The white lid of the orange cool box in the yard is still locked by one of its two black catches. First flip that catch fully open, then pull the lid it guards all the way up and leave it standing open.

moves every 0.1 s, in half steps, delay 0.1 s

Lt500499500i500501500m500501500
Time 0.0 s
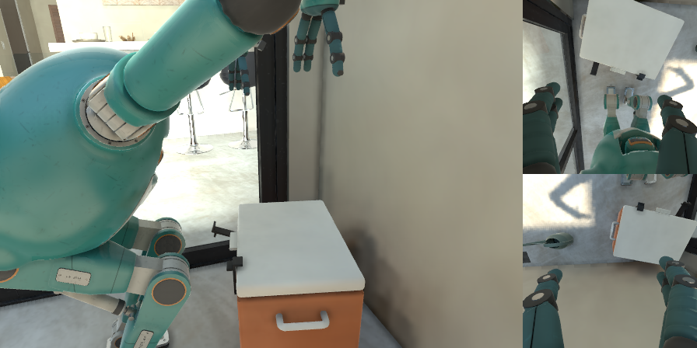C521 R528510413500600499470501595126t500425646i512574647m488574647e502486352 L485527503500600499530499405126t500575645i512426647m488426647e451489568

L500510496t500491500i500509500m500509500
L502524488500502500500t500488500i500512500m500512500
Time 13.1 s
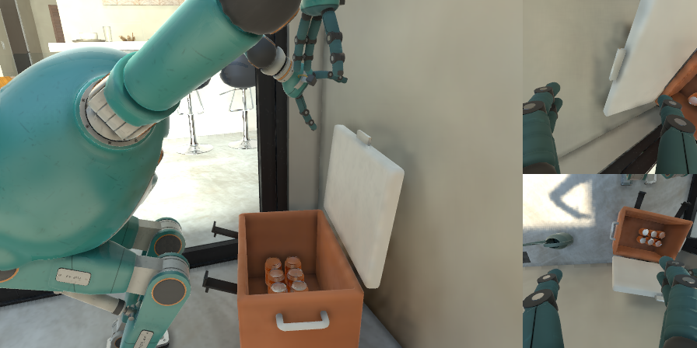C521 R528510413500600499470501595126t500425646i512574647m488574647e502486352 L545537483575557533448582477126t500576646i512426646m488426646e479490534

hold
hold
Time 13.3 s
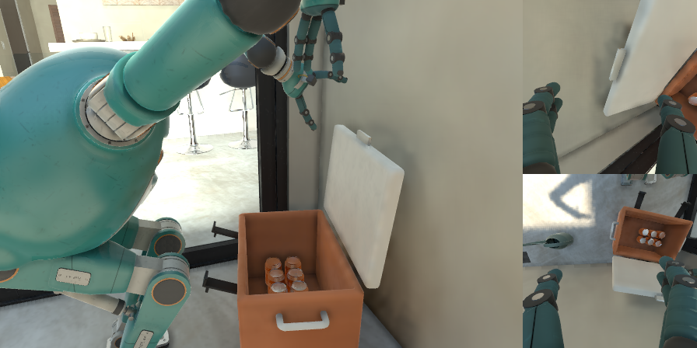C521 R528510413500600499470501595126t500425646i512574647m488574647e502486352 L545537483575557533448582477126t500576646i512426646m488426646e479490534

hold
hold
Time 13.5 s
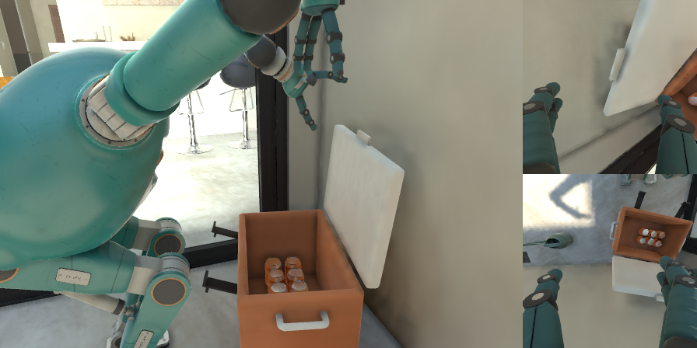C521 R528510413500600499470501595126t500425646i512574647m488574647e502486352 L545537483575557533448582477126t500576646i512426646m488426646e479490534

hold
hold
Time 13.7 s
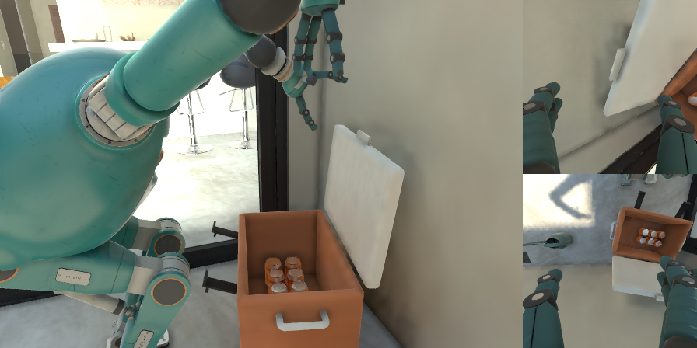C521 R528510413500600499470501595126t500425646i512574647m488574647e502486352 L545537483575557533448582477126t500576646i512426646m488426646e479490534

done
